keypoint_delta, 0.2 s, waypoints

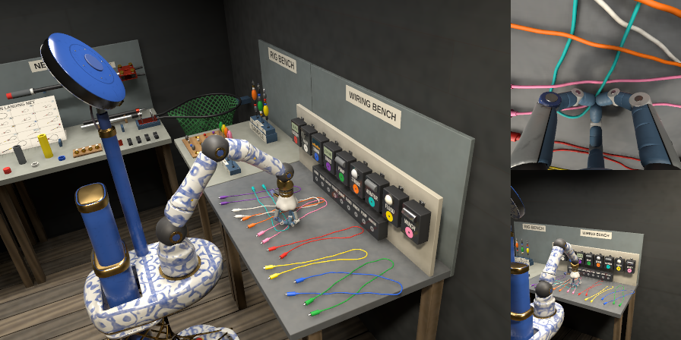R 29 1108 1500, 0 100 1, 99 0 15, 3, tips 0 -9 135, 7 5 135, -9 6 133. Base. Camera 1930, -5 49 87, 99 10 0

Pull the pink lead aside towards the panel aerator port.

R497474503505501500496501499t500512491i484491486m514492490 B500500500
